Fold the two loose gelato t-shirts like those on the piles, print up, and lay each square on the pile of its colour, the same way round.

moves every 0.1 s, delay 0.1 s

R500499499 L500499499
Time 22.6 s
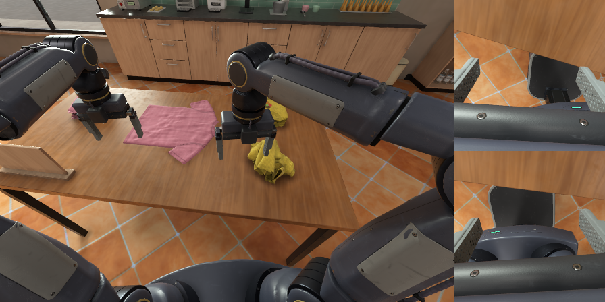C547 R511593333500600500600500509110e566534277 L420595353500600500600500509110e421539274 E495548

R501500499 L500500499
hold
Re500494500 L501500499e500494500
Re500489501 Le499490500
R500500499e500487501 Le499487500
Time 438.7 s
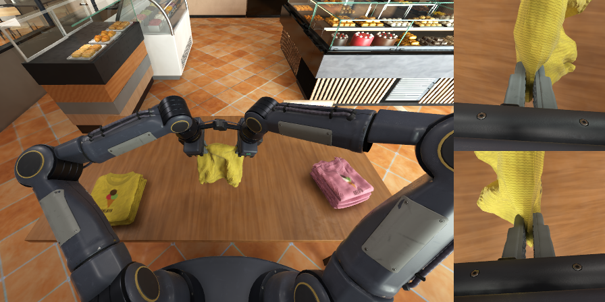C548 R510622360480592534500466594008e575542289 L481622361520592533500534406008e398586315 E500549

B486548500
B484554500
B482559500
B481562500
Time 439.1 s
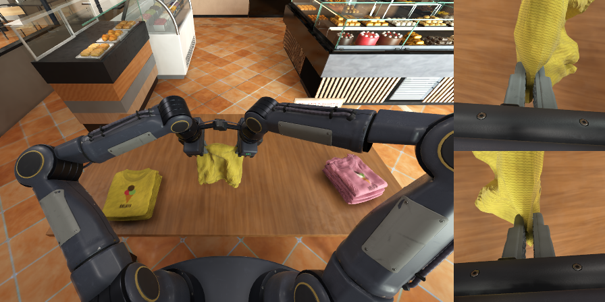C548 R510622360480592534500466594008e575542289 L481622361520592533500534406008e398586315 E500549

B480566500
B480568500
B479570500
B479571501
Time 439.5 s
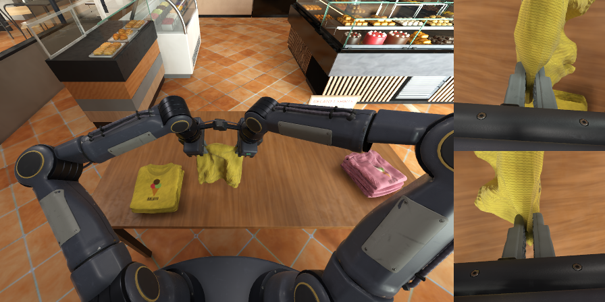C548 R510622360480592534500466594008e576542289 L481622361520592533500534406008e398586315 E500549

B479571501
B479570500
B480566500
B481566500
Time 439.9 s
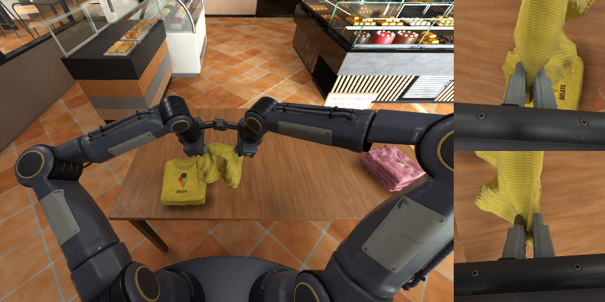C548 R510622360480592534500465594008e577542290 L482622361520592533500534406008e399586315 E500549

B483560500
B484555500
B485549500
B487543500
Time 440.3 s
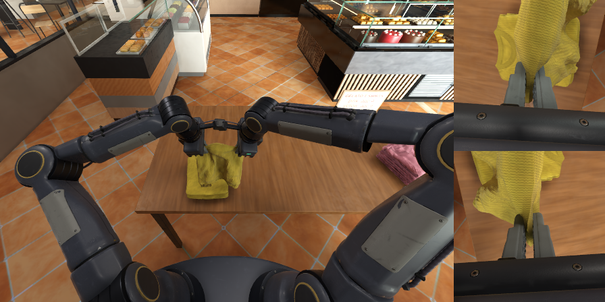C548 R510622360480592534500466594008e577542290 L482623361520592533500534406008e399586315 E500549

B489537500
B491529500
B493522500
B496514500
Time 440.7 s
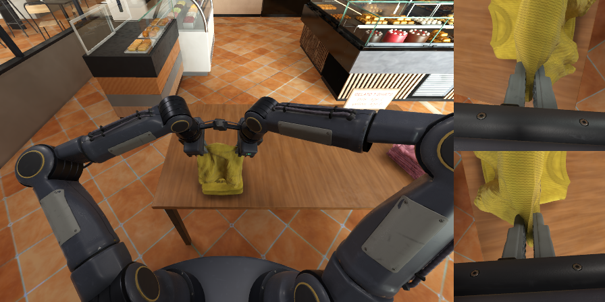C548 R510622360480592534500465594008e576542290 L482622361520592533500534406008e399586315 E500549

hold
hold
hold
hold
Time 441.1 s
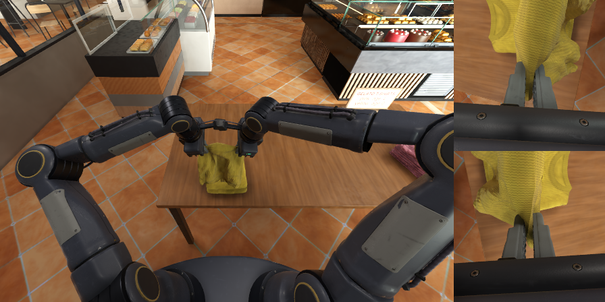C548 R510622360480592534500466594008e576542289 L482623361520592533500534406008e399586315 E500549

hold
hold
hold
hold
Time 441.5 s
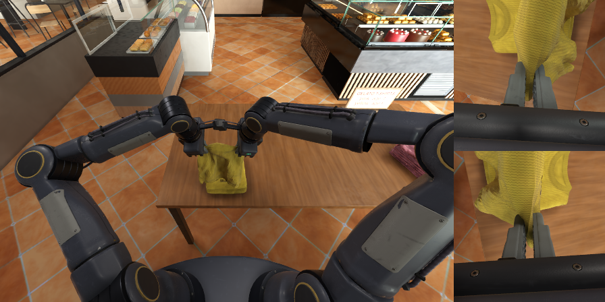C548 R510622360480592534500466594008e576542289 L481622361520592533500534406008e398586315 E500549

hold
hold
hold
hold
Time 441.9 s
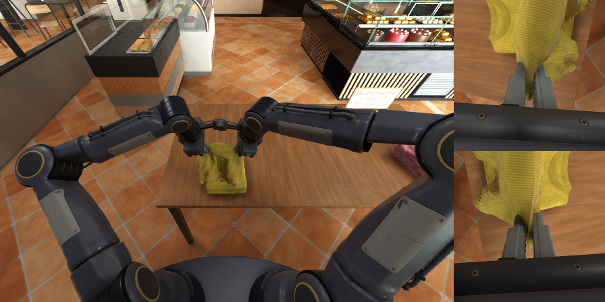C548 R510622360480592534500466594008e576542289 L481622361520592533500534406008e398586315 E500549

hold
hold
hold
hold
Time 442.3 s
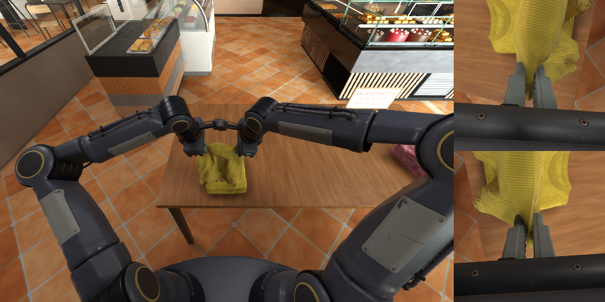C548 R510622360480592534500466594008e576542289 L481622361520592533500534406008e398586315 E500549

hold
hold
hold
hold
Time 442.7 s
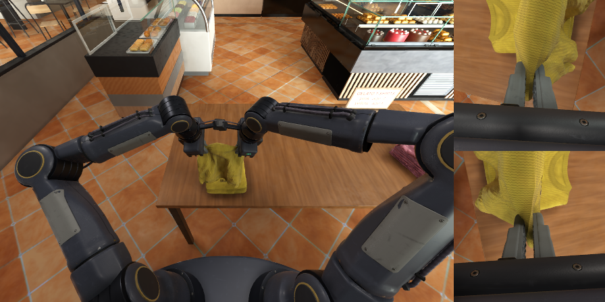C548 R510622360480592534500466594008e576542289 L481622361520592533500534406008e398586315 E500549

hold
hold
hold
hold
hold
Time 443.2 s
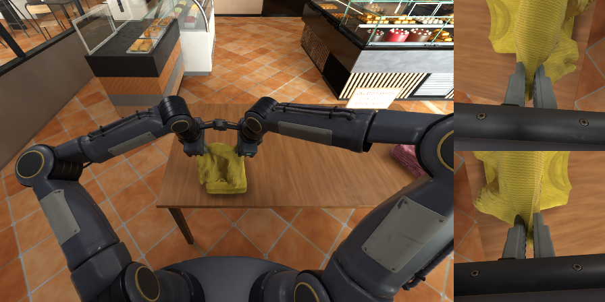C548 R510622360480592534500466594008e576542289 L481622361520592533500534406008e398586315 E500549

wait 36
R501499505502500500500 L500499504502500500500
R502498512503499500500 L501498510503499500500
R504497520504499500500 L501497518505499500500
R505496527506499500500 L501496525506499501500
